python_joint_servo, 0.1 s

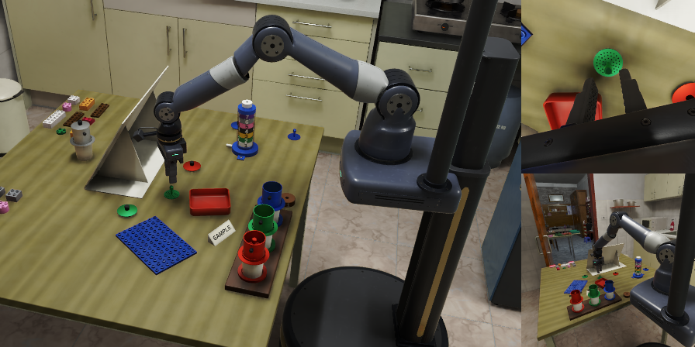R joints -7 72 51 0 57 -22, 660 71 852, 0 0 -100, 48 -88 0, 30. Torso joints 586. Base. Camera 309 1411 1813, 6 -82 -57, -99 -10 5
arm.servo_j([-0.118, 1.253, 0.889, -0.005, 0.996, -0.384])
arm.gripper.move(0.030)
torso.move(0.586)
base.move(0.000, 0.000, 0.000)

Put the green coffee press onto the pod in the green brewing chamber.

arm.servo_j([-0.119, 1.267, 0.885, -0.005, 0.988, -0.383])
